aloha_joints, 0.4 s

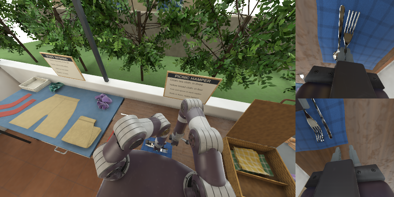R joints -14 65 17 107 3 -9 -77, 352 -118 69, 0 -1 -100, 100 -3 0, 28. L joints -42 42 70 65 -36 9 -12, 279 19 47, 1 12 -99, -100 1 -1, 7. Torso joints 888. Base. Head 15 48. Camera 19 20 962, 64 17 -74, 26 -97 0
[-0.739, 0.739, 1.216, 1.129, -0.637, 0.163, -0.207, 0.07, -0.248, 1.139, 0.293, 1.864, 0.053, -0.156, -1.345, 0.30, 0.888, 0.000, 0.000, 0.000, 0.262, 0.839]

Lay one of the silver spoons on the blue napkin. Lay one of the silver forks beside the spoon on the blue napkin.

[-0.734, 0.822, 1.207, 1.058, -0.657, 0.157, -0.216, 0.00, -0.248, 1.139, 0.293, 1.865, 0.053, -0.157, -1.345, 0.30, 0.888, 0.000, 0.000, 0.000, 0.261, 0.839]
